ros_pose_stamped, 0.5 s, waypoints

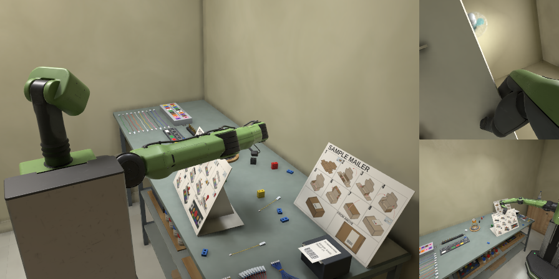R 364 -586 241, 63 33 -71, 7 88 47, 0, tips 15 38 124, 22 51 126, 5 51 125, -12 50 119. Base. Camera -875 44 913, 81 -42 -41, -46 -89 -1
pose: {position: {x: 0.3643, y: -0.5863, z: 0.2414}, orientation: {x: 0.115, y: 0.916, z: 0.218, w: 0.316}}
gripper: {position: 0.0000}
thumb: {thumb_x: 0.0154, thumb_y: 0.0376, thumb_z: 0.1245}
index: {index_x: 0.0219, index_y: 0.0512, index_z: 0.1259}
middle: {middle_x: 0.0047, middle_y: 0.0511, middle_z: 0.1249}
ring: {ring_x: -0.0118, ring_y: 0.0505, ring_z: 0.1195}
base: {forward: 0.0000, left: 0.0000, turn_left: 0.000}

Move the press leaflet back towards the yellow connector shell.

pose: {position: {x: 0.3644, y: -0.5860, z: 0.2417}, orientation: {x: 0.115, y: 0.916, z: 0.218, w: 0.316}}
gripper: {position: 0.0185}
thumb: {thumb_x: 0.0155, thumb_y: 0.0243, thumb_z: 0.1240}
index: {index_x: 0.0225, index_y: 0.0668, index_z: 0.1249}
middle: {middle_x: 0.0047, middle_y: 0.0641, middle_z: 0.1248}
ring: {ring_x: -0.0120, ring_y: 0.0637, ring_z: 0.1209}
base: {forward: -0.0001, left: 0.0000, turn_left: 0.000}
